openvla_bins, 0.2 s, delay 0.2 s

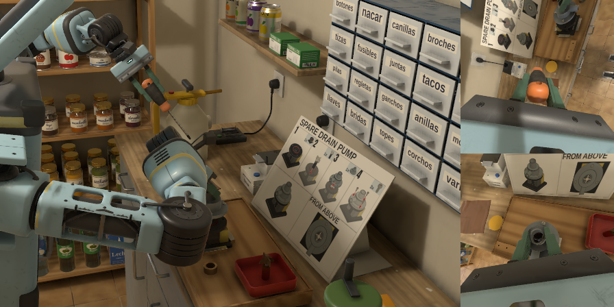R -50 92 1461, 43 52 74, 71 32 -63, 29. L -205 -164 1609, 59 77 22, -78 62 -7, 32. Base. Camera 877, 3 -91 -42

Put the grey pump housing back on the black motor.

128 130 130 128 128 128 1 128 128 128 128 128 128 0 128 128 128
